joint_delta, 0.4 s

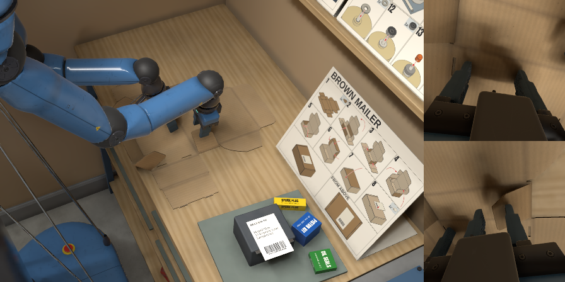R joints -15 24 63 14 -84 15, 557 -35 47, -1 24 -97, -2 -97 -24, 35. L joints -23 6 83 -6 -77 27, 489 66 18, 23 1 -97, 5 -100 0, 73. Torso joints 830. Base. Camera 94 -1052 1255, 29 59 -75, 90 -43 1

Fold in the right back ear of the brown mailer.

R488518446495534505500 L503505473502518499501 B500500500
